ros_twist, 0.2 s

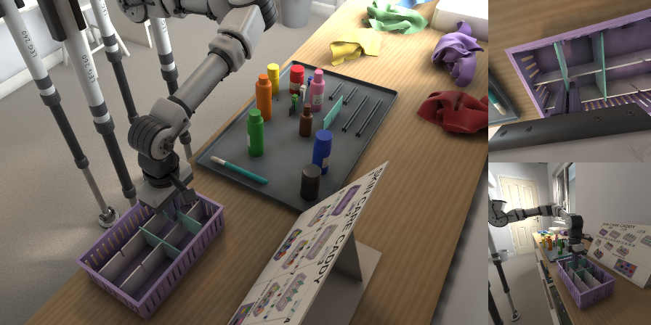R 603 -378 850, 0 0 -100, -3 -100 0, 2. Base. Camera 1036 -719 1554, -40 56 -73, 84 54 -5

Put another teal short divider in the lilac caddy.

twist: {linear: {x: 0.000, y: -0.001, z: -0.085}, angular: {x: 0.00, y: 0.00, z: 0.00}}
gripper: {position: 0.000}
cmd_vel: {linear: {x: 0.000, y: 0.000}, angular: {z: 0.00}}
